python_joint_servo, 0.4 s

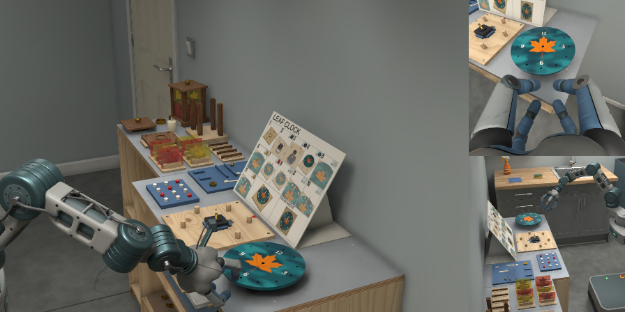R joints 70 -31 35 90 -48 24 101, 640 -277 78, 63 37 -68, -9 -84 -53, 40, tips 0 -30 157, 29 0 157, 0 30 158, -29 0 157. Torso joints 584. Base. Camera 214 -1386 871, 35 86 -38, 92 -38 0
arm.servo_j([1.223, -0.547, 0.616, 1.571, -0.839, 0.415, 1.757])
arm.gripper.move(0.040)
arm.move_thumb(0.000, -0.030, 0.157)
arm.move_index(0.029, 0.000, 0.157)
arm.move_middle(0.000, 0.030, 0.158)
arm.move_ring(-0.029, 0.000, 0.157)
torso.move(0.584)
base.move(0.000, 0.000, 0.000)

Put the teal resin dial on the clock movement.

arm.servo_j([1.171, -0.414, 0.992, 1.296, -1.122, 0.277, 1.620])
arm.move_thumb(0.000, -0.029, 0.157)
arm.move_index(0.030, 0.000, 0.158)
arm.move_middle(0.000, 0.029, 0.158)
arm.move_ring(-0.030, 0.000, 0.157)
